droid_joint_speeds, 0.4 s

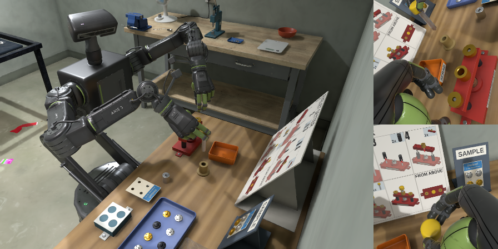R joints 98 40 -73 93 63 -72 99, 623 -126 185, 33 58 -74, 87 -50 -1, 24, tips 15 27 124, 24 67 125, 7 67 124, -10 42 56, -22 42 51. L joints 122 37 -102 97 106 -59 17, 501 72 140, 0 1 -100, -72 70 1, 36, tips 15 -21 124, 23 -72 126, 6 -73 125, -10 -40 66, -21 -39 60. Torso joints 229. Base. Camera 970 -806 761, -42 70 -59, 86 51 0

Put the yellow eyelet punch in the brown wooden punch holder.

[-0.13, 0.08, -0.12, 0.09, -0.12, 0.19, 0.09, 0.90, 0.000, 0.000, 0.000, 0.000, 0.000, 0.000, 0.000, 0.000, 0.000, 0.000, 0.000, 0.000, 0.000, 0.000, 0.000, 0.00, 0.00, 0.00, 0.00, 0.00, 0.00, 0.00, 0.62, 0.000, 0.000, 0.000, 0.000, 0.000, 0.000, 0.000, 0.000, 0.000, 0.000, 0.000, 0.000, 0.000, 0.000, 0.000, -0.001, 0.000, 0.000, 0.000]
